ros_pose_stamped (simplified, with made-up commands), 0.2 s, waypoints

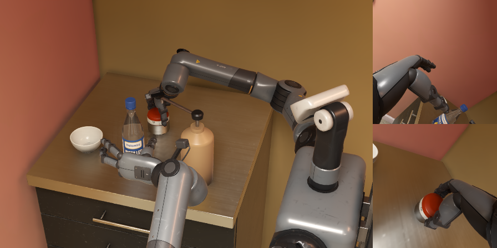R 625 -473 64, 0 1 -100, 68 -73 -1, 64, tips 16 6 124, 27 87 125, 6 86 124, -13 41 59. L 517 3 323, 51 -85 -16, -86 -51 -5, 96, tips 17 13 122, 29 -106 124, 6 -107 125, -13 -41 67. Camera 9 1077 1244, 26 -77 -59, -95 -31 -1
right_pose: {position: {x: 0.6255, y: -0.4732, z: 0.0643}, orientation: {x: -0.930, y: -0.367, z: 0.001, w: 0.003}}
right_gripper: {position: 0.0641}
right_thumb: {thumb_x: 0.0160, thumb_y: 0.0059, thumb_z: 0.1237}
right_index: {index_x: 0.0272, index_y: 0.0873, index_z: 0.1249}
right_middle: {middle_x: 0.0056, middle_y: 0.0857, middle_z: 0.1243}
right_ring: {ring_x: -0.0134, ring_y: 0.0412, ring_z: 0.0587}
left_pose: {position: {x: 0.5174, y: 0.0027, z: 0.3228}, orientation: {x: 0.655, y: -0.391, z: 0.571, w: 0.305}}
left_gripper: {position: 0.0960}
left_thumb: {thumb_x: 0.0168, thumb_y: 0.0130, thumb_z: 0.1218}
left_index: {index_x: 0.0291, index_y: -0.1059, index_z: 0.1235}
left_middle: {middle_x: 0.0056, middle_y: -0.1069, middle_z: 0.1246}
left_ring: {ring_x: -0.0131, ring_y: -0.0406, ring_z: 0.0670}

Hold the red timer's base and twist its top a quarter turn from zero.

right_pose: {position: {x: 0.6253, y: -0.4716, z: 0.0962}, orientation: {x: -0.929, y: -0.371, z: -0.008, w: 0.005}}
right_gripper: {position: 0.0496}
right_thumb: {thumb_x: 0.0193, thumb_y: 0.0433, thumb_z: 0.1171}
right_index: {index_x: 0.0258, index_y: 0.0683, index_z: 0.1232}
right_middle: {middle_x: 0.0056, middle_y: 0.0662, middle_z: 0.1203}
right_ring: {ring_x: -0.0133, ring_y: 0.0422, ring_z: 0.0573}
left_pose: {position: {x: 0.5166, y: 0.0033, z: 0.3232}, orientation: {x: 0.654, y: -0.391, z: 0.571, w: 0.305}}
left_thumb: {thumb_x: 0.0168, thumb_y: 0.0126, thumb_z: 0.1220}
left_ring: {ring_x: -0.0126, ring_y: -0.0404, ring_z: 0.0681}
